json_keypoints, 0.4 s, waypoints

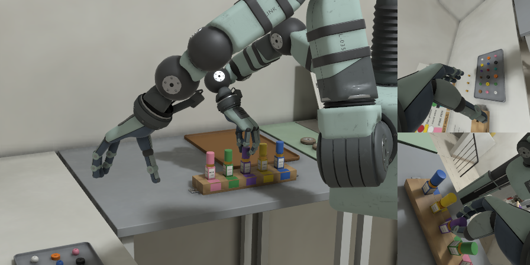R 440 -376 895, 1 0 -100, -93 36 -1, 17, tips 13 24 105, 20 54 106, 5 54 106, -8 34 55. L 433 287 1053, 0 0 -100, -100 0 0, 81, tips 13 10 103, 18 -89 104, 3 -89 105, -11 -90 102. Base. Camera -79 1223 1444, 36 -89 -29, -92 -38 0
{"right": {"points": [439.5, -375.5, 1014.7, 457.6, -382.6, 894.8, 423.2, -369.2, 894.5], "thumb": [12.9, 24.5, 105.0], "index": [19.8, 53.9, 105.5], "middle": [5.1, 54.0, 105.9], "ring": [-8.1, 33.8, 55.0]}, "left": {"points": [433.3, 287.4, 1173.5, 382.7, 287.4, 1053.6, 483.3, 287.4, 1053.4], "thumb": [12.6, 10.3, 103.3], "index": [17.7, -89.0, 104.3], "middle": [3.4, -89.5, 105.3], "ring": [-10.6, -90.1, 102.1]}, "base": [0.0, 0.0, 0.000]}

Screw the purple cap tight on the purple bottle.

{"right": {"points": [439.3, -375.5, 1014.7, 449.5, -379.5, 894.8, 430.9, -372.2, 894.6], "thumb": [14.0, 36.3, 100.7], "index": [18.8, 48.4, 103.3], "middle": [5.2, 48.0, 102.6], "ring": [-8.1, 33.8, 51.8]}, "left": {"points": [433.1, 287.5, 1173.5, 382.6, 287.5, 1053.5, 483.2, 287.5, 1053.4]}}
